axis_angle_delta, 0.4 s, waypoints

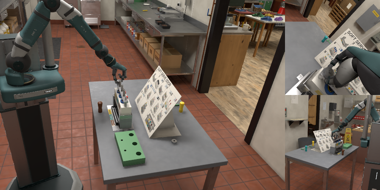R 128 538 1052, 0 2 -100, 15 99 2, 13, tips 11 24 125, 21 62 126, 6 43 73. Base. Camera 1329 -102 1714, -72 49 -49, 53 84 7

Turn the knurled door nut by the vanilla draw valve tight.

position: 0.0 -0.1 0.0; rotation: -0.65 -0.22 0.73 0.1; gripper: 1.5; thumb: 0.6 -0.3 0.0; index: -0.6 0.3 0.0; middle: 0.0 0.0 0.0
base: 0.0 0.0 0.0
